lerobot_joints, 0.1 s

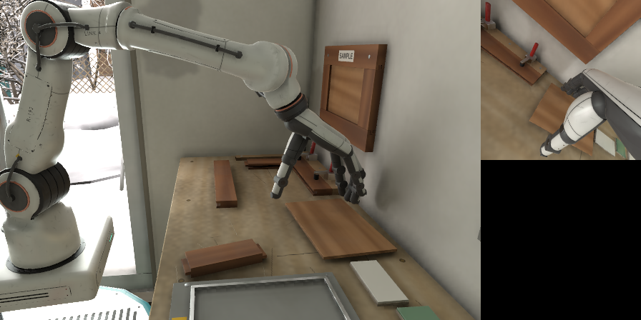R joints 20 14 90 2 53 -41, 676 -158 61, -7 2 -100, 100 -1 -7, 136, tips 21 -15 175, 30 148 177, 6 149 178, -18 149 173, -40 147 146. Torso joints 194. Camera 383 -781 356, 19 93 -32, 98 -20 0
{"j1.pos": 19.9, "j2.pos": 14.3, "j3.pos": 90.3, "j4.pos": 1.6, "j5.pos": 52.7, "j6.pos": -40.8, "grip.pos": 100, "thumb_x.pos": 21.4, "thumb_y.pos": -15.4, "thumb_z.pos": 175.1, "index_x.pos": 29.9, "index_y.pos": 148.3, "index_z.pos": 177.0, "middle_x.pos": 5.6, "middle_y.pos": 149.2, "middle_z.pos": 178.2, "ring_x.pos": -18.1, "ring_y.pos": 149.4, "ring_z.pos": 173.1, "little_x.pos": -40.1, "little_y.pos": 147.4, "little_z.pos": 145.6, "t1.pos": 193.7}

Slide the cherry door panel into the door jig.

{"j1.pos": 19.4, "j2.pos": 16.5, "j3.pos": 88.3, "j4.pos": 0.6, "j5.pos": 51.8, "j6.pos": -39.3, "grip.pos": 100, "thumb_x.pos": 21.5, "thumb_y.pos": -15.5, "thumb_z.pos": 175.1, "index_x.pos": 29.9, "index_y.pos": 147.9, "index_z.pos": 177.4, "middle_x.pos": 5.6, "middle_y.pos": 149.4, "middle_z.pos": 178.2, "ring_x.pos": -18.1, "ring_y.pos": 149.7, "ring_z.pos": 173.0, "little_x.pos": -40.0, "little_y.pos": 147.6, "little_z.pos": 145.7, "t1.pos": 193.7}
